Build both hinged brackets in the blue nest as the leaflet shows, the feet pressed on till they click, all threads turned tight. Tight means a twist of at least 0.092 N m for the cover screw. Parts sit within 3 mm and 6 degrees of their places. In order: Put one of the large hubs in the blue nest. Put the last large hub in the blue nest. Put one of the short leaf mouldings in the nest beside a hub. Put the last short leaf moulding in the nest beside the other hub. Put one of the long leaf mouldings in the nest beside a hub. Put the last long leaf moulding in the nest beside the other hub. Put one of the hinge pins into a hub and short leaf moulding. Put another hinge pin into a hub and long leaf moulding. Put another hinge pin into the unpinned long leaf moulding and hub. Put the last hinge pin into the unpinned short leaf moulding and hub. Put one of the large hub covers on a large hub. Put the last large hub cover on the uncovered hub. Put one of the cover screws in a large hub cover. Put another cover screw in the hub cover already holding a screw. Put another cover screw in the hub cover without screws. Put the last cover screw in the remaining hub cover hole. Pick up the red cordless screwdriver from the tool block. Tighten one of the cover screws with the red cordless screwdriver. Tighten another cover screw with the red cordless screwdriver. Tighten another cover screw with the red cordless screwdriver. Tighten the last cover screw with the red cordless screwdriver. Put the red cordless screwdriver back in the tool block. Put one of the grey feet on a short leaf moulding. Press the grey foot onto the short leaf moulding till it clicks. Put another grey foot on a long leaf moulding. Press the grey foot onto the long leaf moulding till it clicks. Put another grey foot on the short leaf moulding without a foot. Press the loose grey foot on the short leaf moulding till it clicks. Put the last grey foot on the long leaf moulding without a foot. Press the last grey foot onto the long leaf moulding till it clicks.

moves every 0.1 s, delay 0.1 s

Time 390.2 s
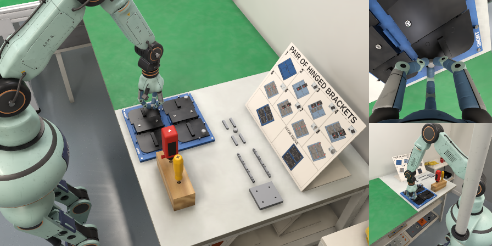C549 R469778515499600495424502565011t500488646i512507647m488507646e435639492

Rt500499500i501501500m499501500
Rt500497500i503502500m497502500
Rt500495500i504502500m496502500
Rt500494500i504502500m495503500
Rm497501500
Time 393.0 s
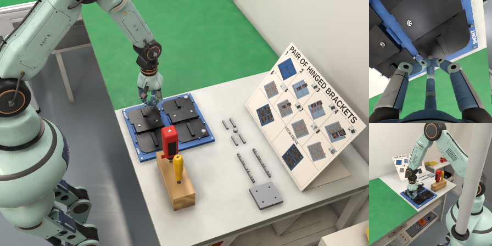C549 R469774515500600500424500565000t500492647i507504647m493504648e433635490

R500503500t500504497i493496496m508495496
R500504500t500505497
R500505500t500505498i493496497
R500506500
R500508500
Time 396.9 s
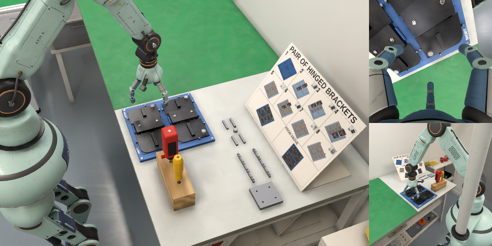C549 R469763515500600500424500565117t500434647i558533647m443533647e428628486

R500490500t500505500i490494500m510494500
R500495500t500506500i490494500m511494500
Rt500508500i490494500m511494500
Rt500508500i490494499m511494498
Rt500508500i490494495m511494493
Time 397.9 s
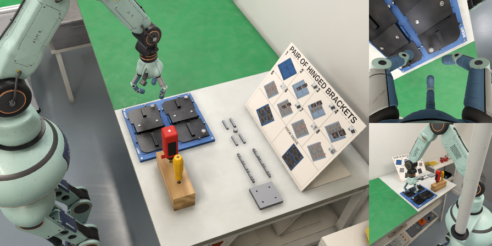C549 R471759516500600500424500565055t500455646i527516634m473515633e429627486

Rt500512491i495498500m504497500 B531501501
Rt500509494i496498500m503498500 B516501501
Rt500507498
Rt500505500
Rt500505500
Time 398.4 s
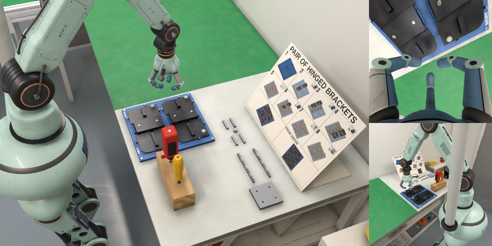C549 R482759521500600500424500565032t500473633i519511632m481511632e440627491

Rt500501500
Rt500502500
hold
hold
R507500496500502500500
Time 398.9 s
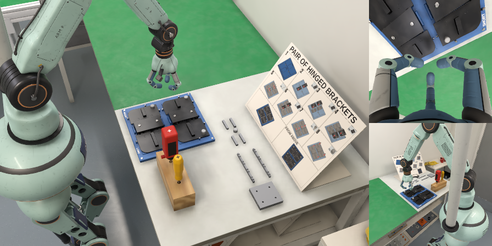C549 R482759521500600500424500565028t500477633i519511632m481511632e440627490

R516501493500503500500
R527503488500505500500
R536504482500508500500
R546504477500511500500
R554505474500512500500
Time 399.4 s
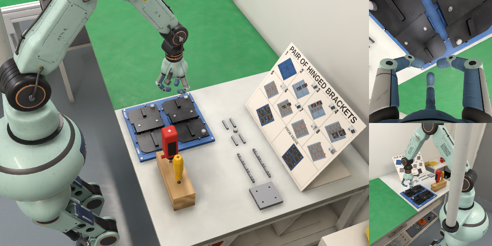C549 R493760516500600500429500571028t500478633i519511632m481511632e445630488

R558506472500512499500
R560506471500513499500
R561506471500515499500
R558507472500516499500
R552509474499513499500
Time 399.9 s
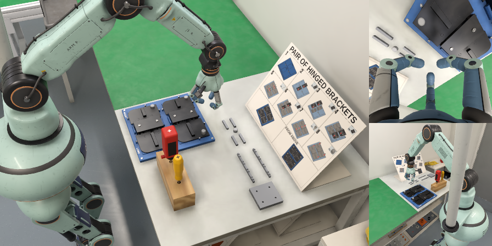C549 R527764499499600501451499587028t500478633i519511632m481511632e464648479

R545512478499510499500
R534518484500506499500
R523523490
R511522495
R503516499
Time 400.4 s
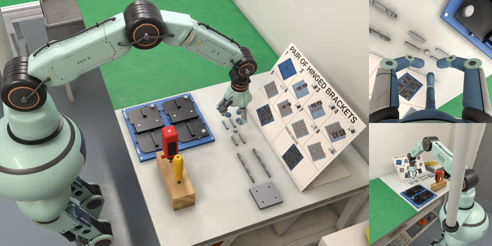C549 R546773490499600500463499593028t500478633i519511632m481511632e473665475

R500508500
hold
hold
hold
hold
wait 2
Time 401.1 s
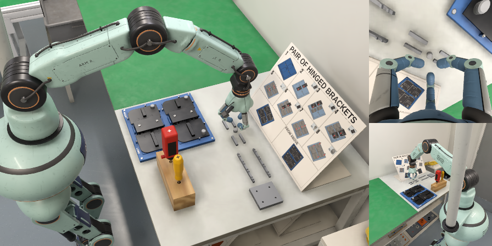C549 R546776490500600500462500593028t500478633i519511632m481511632e474666475

R500507499
R499514498500499500500
R499516497
R500514497500499500500
R500512499
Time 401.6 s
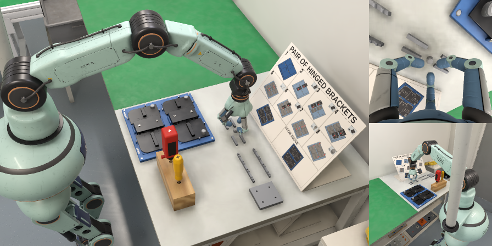C549 R546781489500600500461500592028t500478633i519511632m481511632e475669475

R500510500
R500506500
R500502500
hold
hold
Rt500505500i496498500m504498500
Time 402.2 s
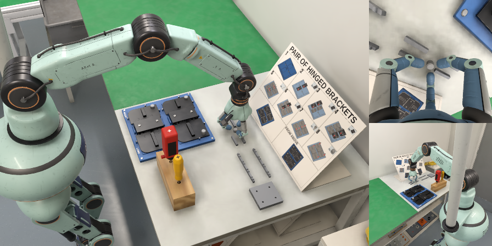C549 R546785488500600500461500592028t500478633i519511632m481511632e476672475

hold
Rt500505500i496498500m504498500
Rt500504500i496497500m504497500
Rt500504500i496497500m504497500
Rt500504500i496497500m504497500
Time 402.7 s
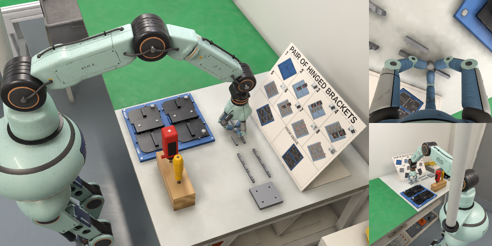C549 R546785488500600500461500592015t500485633i513508632m487508633e476672475

Rt500504500i496498500m504498500
Rt500504500i496498500m504498500
Rt500500499i499500499m501500499
Rt500502497i496498496m504498496
Rt500503497i495497496m505497496
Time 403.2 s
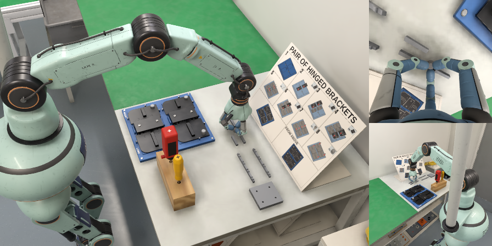C549 R546784488500600500461500592010t500487633i511507633m489506633e476671475

hold
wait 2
R500494500
R500486500
R500479500
R498475499
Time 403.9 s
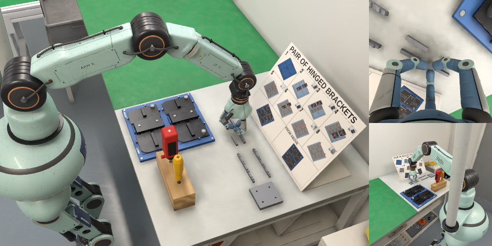C549 R546780489500600500461500592010t500487633i512506633m489506633e474668475

R489470497
R479469494500502500500
R472478492500514500500
R467489491500527501500
R460497489500533501500
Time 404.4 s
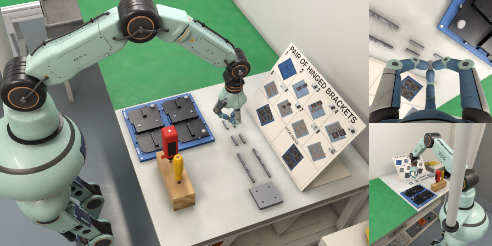C549 R538768486501600500469500595010t500487633i512506633m489506633e468653473

R452499487500536501500
R445500485500537501500
R442500484500538501500
R445500485500538501500
R450500487500538501500
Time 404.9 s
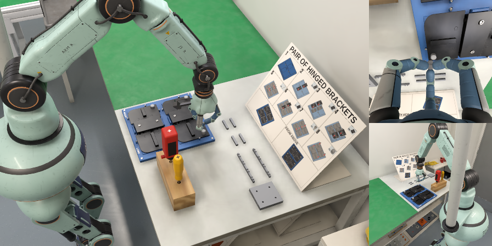C549 R512767479501600501534499594010t500487633i512506633m489506633e457636470

R457502488499537501500
R463503490499533501500
R467507491500520501500
R471511492
R483513495
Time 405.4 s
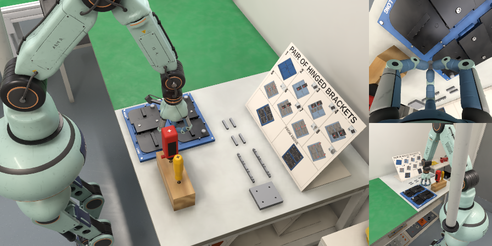C549 R489768473501600500581499558010t500487633i512506633m489506633e450628468

R494513498
R500508500
hold
hold
hold
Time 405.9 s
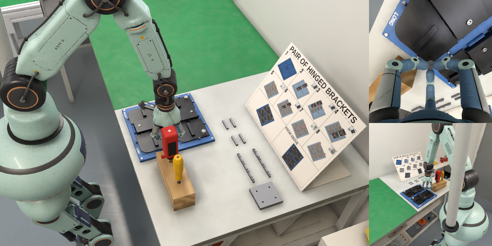C549 R485773472500600500581500558010t500487633i512506633m489506633e452630468

hold
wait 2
R500506499501501499500
R500512498
R500512498
R500509499
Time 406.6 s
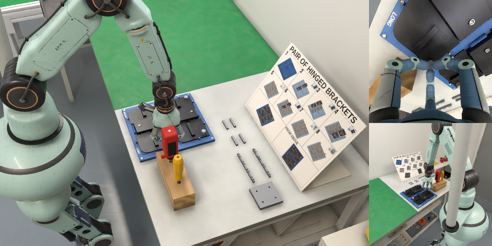C549 R485776471501600501582499557010t500487633i512506633m489506633e453631468

R500507500
R500506500
R500504500
hold
hold
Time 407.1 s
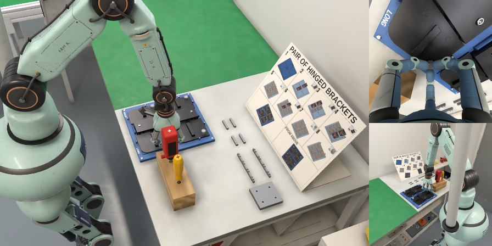C549 R485779471501600501582499557010t500487633i512506633m489506633e456634468

Rt500501499i497499498m503499498
Rt500499500i499500500m501500500
Rt500498500i502501500m498501500
Rt500495500i504502500m496502500
hold
Ri503502500m497502500
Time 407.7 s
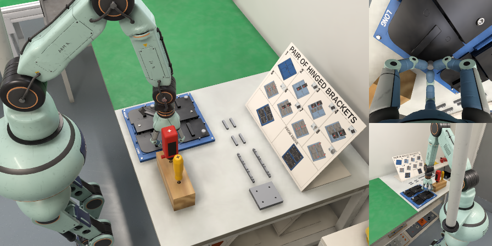C549 R485779471501600501582499557016t500484633i514507633m487507633e456634468

hold
hold
R500499500
hold
R500498500
R500498500
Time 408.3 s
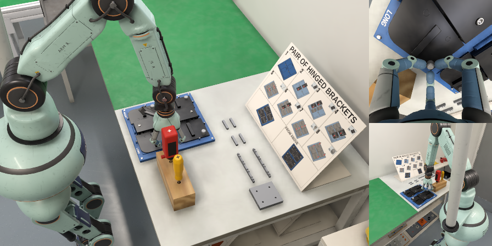C549 R485779471501600501582499557020t500482633i516509633m484509633e456634468

R500498500
R500497500
hold
hold
hold
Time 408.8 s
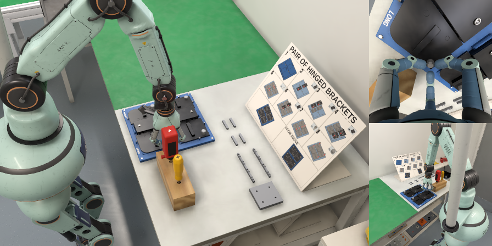C549 R485778471501600501582499557020t500482633i516509633m484509633e455633468

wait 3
Rt500505500i495498500m505498500
hold
Rt500505500i495497500m505497500
Rt500504500i496497500m504497500
Rt500504500i496497500m504497500
Rt500504500i495497500m505497500
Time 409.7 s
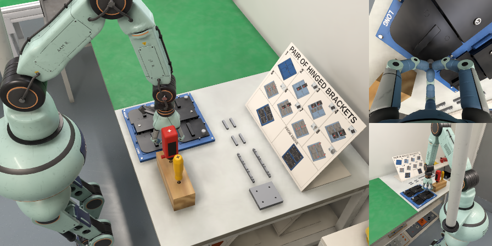C549 R485778471501600501582499557007t500488633i510506633m490506633e455633468

Rt500505500i495497500m505497500
Rt500505500i495498500m504498500
Rt500501500i498499499m502499499
R500502500t500503497i495497496m505497496
R500504500t500503497
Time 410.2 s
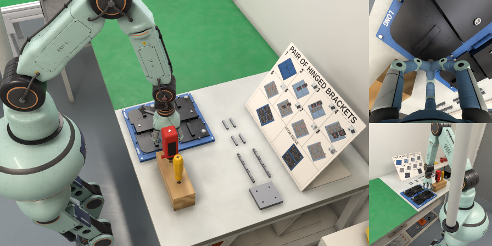C549 R485778471501600501582499557000t500492634i507504634m493504634e455633468

R500505500
R500506500
R499508500t500506497i491496495m509496495
R499509500t500512492i483491487m517491487
R499510500t500517488i477488479m523488479
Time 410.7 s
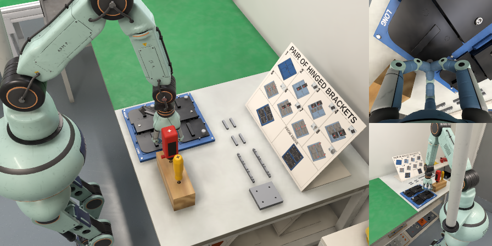C549 R485779471501600501582498557000t500493632i507503632m493503632e456634468

R499511499t500516487i477488478m523488478
Rt500516488i478488479m522488479
R500511500i478488480
hold
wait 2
R499504500t500512491i482490484m519489484
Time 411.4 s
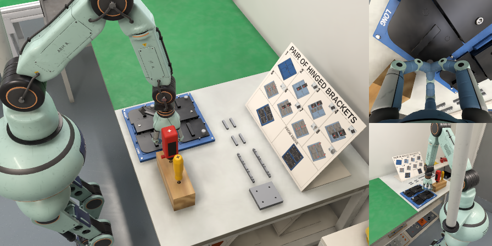C549 R485779471502600501582498557000t500494631i506503631m494503631e456634468

R499495499t500497499i497498495m503498495
R499482499t500480502i516509501m484509501
R498469500t500474503i520512502m480512502
R493464499i521513504m479513504
R488463498m487508502
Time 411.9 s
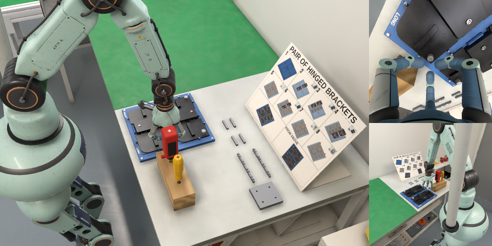C549 R484770471501600501582498557031t500473633i519511632m481511633e450628467

R482461497
R476460496499500501500
R476464496
R481471497
R487479498
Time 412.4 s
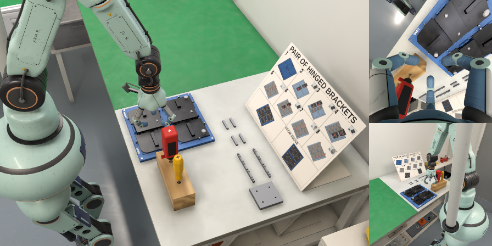C549 R474749469501600500582499557050t500467634i528516634m471516634e429613464

R491487499
R495494499
R499498500500500501500
R501500500
hold
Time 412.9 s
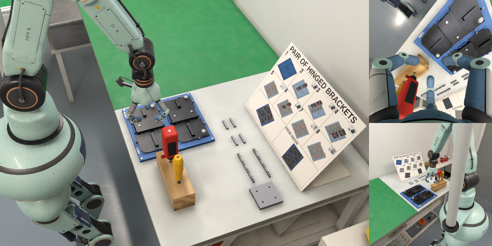C549 R470744469500600500582500557050t500467634i528516634m471516634e421609463

hold
hold
hold
hold
hold
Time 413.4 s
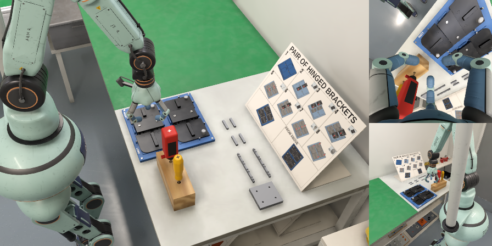C549 R470744469500600500582500557050t500467634i528516634m471516634e421610463

hold
hold
hold
hold
hold
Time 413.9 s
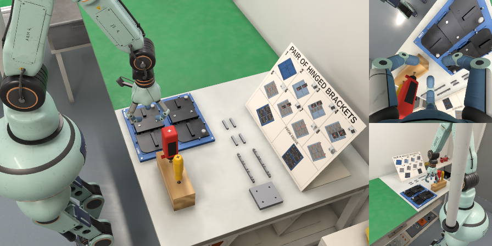C549 R470744469500600500582500557050t500467634i528516634m471516634e421610463

done
